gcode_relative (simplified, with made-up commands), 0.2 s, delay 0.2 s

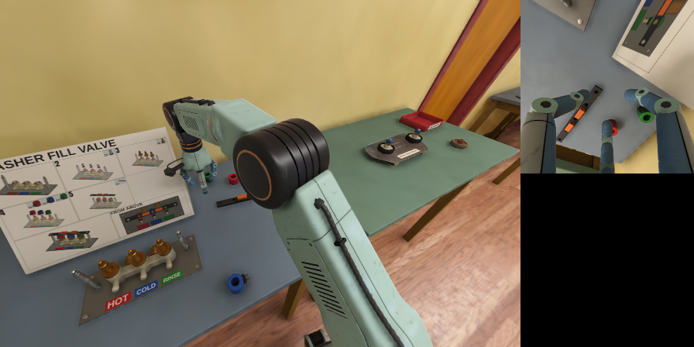R 556 214 1057, 0 0 -100, 100 8 0, 57, tips 0 -36 146, 32 18 146, -32 18 146. Base. Camera 52 182 1516, 70 -25 -67, -33 -94 0

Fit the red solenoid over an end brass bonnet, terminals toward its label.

G91 G1 X20.6 Y-26.1 Z-3.0 A0.1 B-0.3 C7.9 S57.2
